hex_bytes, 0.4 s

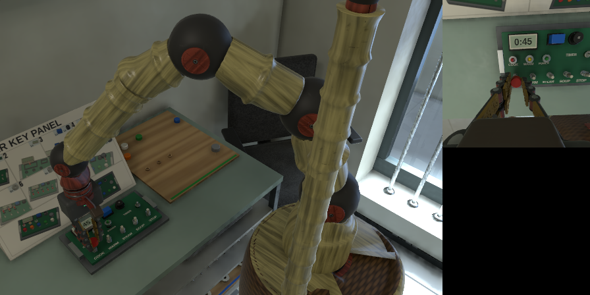R -322 869 677, 0 100 0, 70 0 72, 22. Base. Camera 946, 1 63 78, 100 -2 0

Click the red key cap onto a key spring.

7FE7EC80B800800800E3D800800800
